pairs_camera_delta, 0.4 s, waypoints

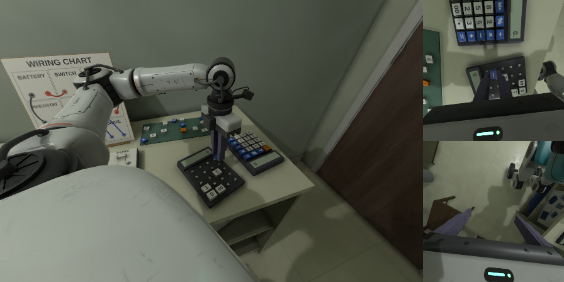R 444 238 -114, 0 77 64, -66 -48 58, 128. L 23 44 518, 0 76 65, 55 54 -64, 20. Base. Head 49 40. Camera 434, 0 -77 -64

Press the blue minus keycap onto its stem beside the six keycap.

R: position x=+0 y=+0 z=+0 | L: position x=+21 y=+28 z=-8 rotation rx=-0.3 ry=-2.8 rz=-2.5 grip=-20 | base forward=+0 left=+0 turn_left=+0.0
